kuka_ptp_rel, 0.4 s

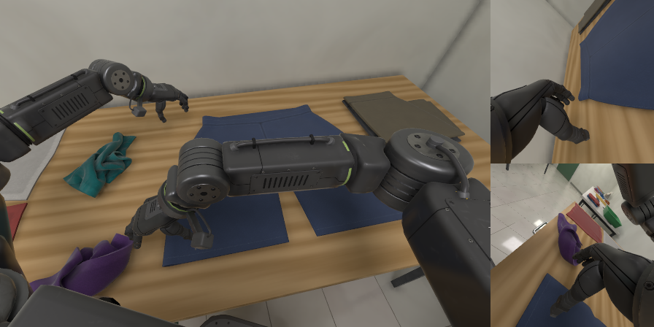R joints 82 -3 -90 108 82 -56 1, 250 206 901, 0 0 -100, -35 94 0, 81, tips 13 -10 103, 18 89 104, 3 90 105, -11 90 102, -24 88 86. L joints 66 65 -66 86 87 -47 -25, 606 355 897, 20 7 -98, -78 61 -11, 58, tips 13 -4 105, 18 -75 106, 3 -75 105, -10 -75 102, -24 -76 91. Torso joints 652. Base. Head 14 50. Camera 129 21 1317, 62 15 -77, 24 -97 0

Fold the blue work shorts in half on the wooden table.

R: PTP_REL {A1 0.00, A2 -0.20, A3 -0.06, A4 -0.16, A5 -0.05, A6 -0.01, A7 0.06}
L: PTP_REL {A1 10.95, A2 -10.06, A3 -9.54, A4 -4.92, A5 -5.31, A6 -2.91, A7 -1.38}
L: GRIP(58.5)
